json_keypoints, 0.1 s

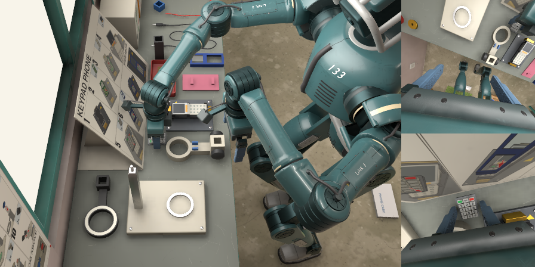R 569 -43 13, 1 0 -100, -16 -99 0, 53. L 393 140 237, 0 0 -100, 0 -100 0, 110. Base. Camera 619 741 1177, -13 -55 -82, -98 18 3
{"right": {"points": [568.1, -43.5, 133.1, 575.2, -7.2, 13.1, 563.7, -79.7, 13.0]}, "left": {"points": [392.6, 140.1, 357.4, 392.7, 75.1, 237.4, 392.5, 205.1, 237.4]}, "base": [0.0, 0.0, 0.000]}

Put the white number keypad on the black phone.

{"right": {"points": [568.1, -43.5, 133.1, 574.8, -9.6, 13.2, 564.1, -77.1, 13.0]}, "base": [-0.2, -0.2, 0.000]}
